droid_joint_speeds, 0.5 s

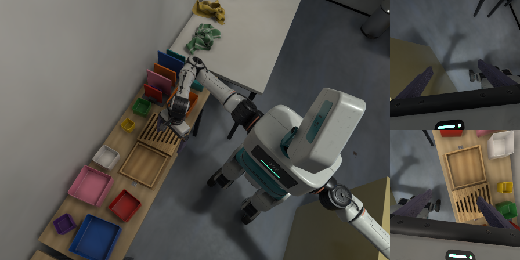R joints 125 91 -98 126 100 -103 36, 342 -394 1092, 18 0 -98, 1 -100 0, 128. L joints 87 92 -60 126 100 -102 36, 340 397 1092, 19 0 -98, 0 -100 0, 128. Torso joints 399. Base. Camera 649 -52 2172, -36 -25 -90, -73 68 10

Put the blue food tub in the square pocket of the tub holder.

[-0.01, 0.00, 0.00, 0.00, 0.00, 0.01, 0.02, 0.00, -0.01, -0.02, -0.01, -0.02, -0.01, 0.00, 0.00, 0.00, 0.000, 0.026, 0.000, -0.061]
